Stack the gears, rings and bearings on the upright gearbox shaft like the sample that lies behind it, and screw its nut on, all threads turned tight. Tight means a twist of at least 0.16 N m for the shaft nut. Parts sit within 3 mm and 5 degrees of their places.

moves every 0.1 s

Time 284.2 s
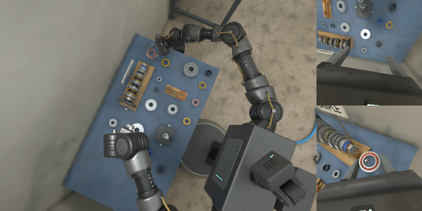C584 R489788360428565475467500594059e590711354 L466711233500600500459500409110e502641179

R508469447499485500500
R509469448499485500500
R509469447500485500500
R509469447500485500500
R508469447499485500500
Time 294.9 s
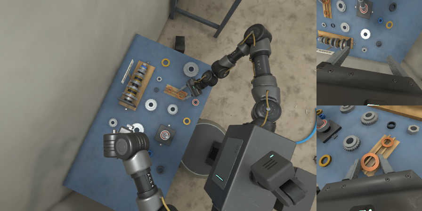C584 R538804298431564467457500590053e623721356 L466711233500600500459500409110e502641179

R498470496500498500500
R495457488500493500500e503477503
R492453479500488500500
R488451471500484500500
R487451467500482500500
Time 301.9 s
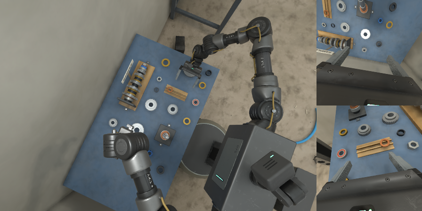C584 R544796319464564432412500547110e619709358 L466711233500600500459500409110e502641179

R525503550500508499500
R524503550500508499500
R520503543500507500500
R517503534500506500500
R510501520
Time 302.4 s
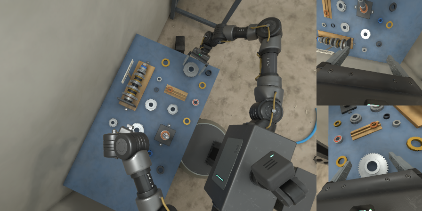C584 R555797340456564437418500557110e631709357 L466711233500600500459500409110e502641179

hold
hold
hold
hold
R499510499
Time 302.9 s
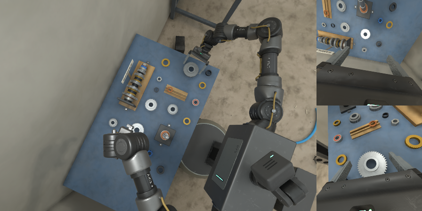C584 R555797341456564437418500557110e631709357 L466711233500600500459500409110e502641179

R499520499
R500524499
R500520500
R500512500
hold
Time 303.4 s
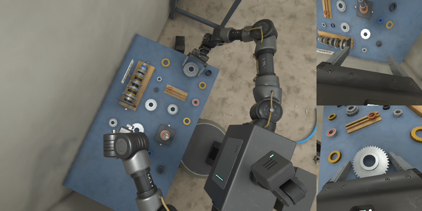C584 R555806340456564437418500557110e627713357 L466711233500600500459500409110e502641179

hold
R500500500501500500478
hold
hold
R500499500
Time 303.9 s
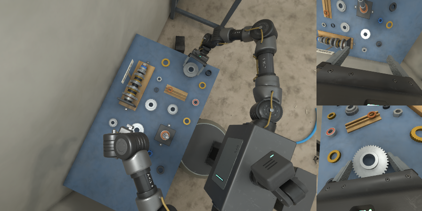C584 R555806341457565437418500557100e627713357 L466711233500600500459500409110e502641179

hold
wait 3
R498482495
R495465488500498500500
R490453477500496501500
R487452467499495501500
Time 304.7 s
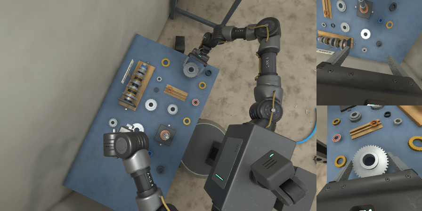C584 R553796337458565437417500555100e630709357 L466711234500600500459500409110e502641179

R485454460499494501500
R483457458499493500500
R483460457499492500500
R482461457499493501500
R483461456500493501500
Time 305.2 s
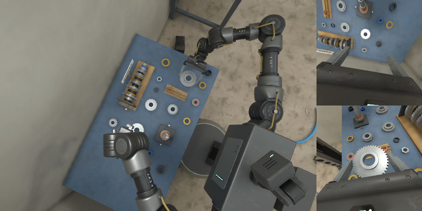C584 R545777316466565432411500545100e629705357 L466711234500600500459500409110e502641179

R483460456500493501500
R483460456499493500500e476485501
R483461457499493500500
R483462457499493500500
R483461457500493501500
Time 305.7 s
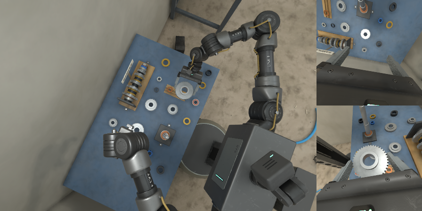C584 R536758295474565428406500534100e617698358 L466711233500600500459500409110e502641179

R484461457500493501500
R484461457499493501500
R484462457499493500500e462479492
R483462457499493500500e459476488
R482463456500493500500e458476487
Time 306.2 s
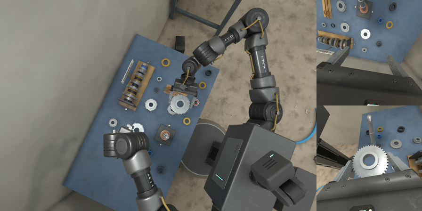C584 R528740273483565426403500523100e598688354 L466711234500600500459500409110e502641179

R482467454499493501500e457481484
R480476451499494501500e453484480
R479486449499494500500e449488476
R478497447499495500500e447494473
R479505448500495500500e448500471
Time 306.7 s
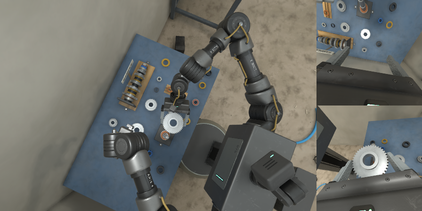C584 R518730248491565424401501512100e573680344 L466711233500600500459500409110e502641179

R481509454500496501500e456502473
R485507464499497501500e467503478
R492504480
hold
hold
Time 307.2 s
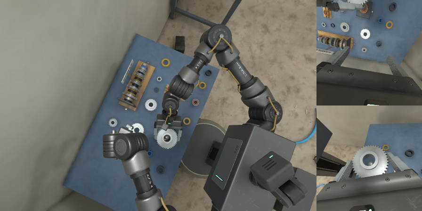C584 R512734233494564424400500507100e559681334 L466711233500600500459500409110e502641179

hold
R500498501
hold
R500500500
R500509500
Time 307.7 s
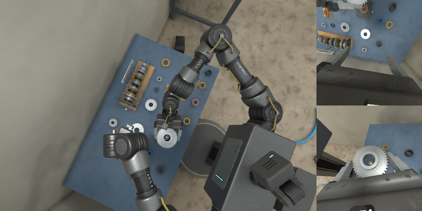C584 R512734233494564424400500508100e559681334 L466711233500600500459500409110e502641179

R501520500
R500534500
R500543501
R500549501
R501549501e494529499
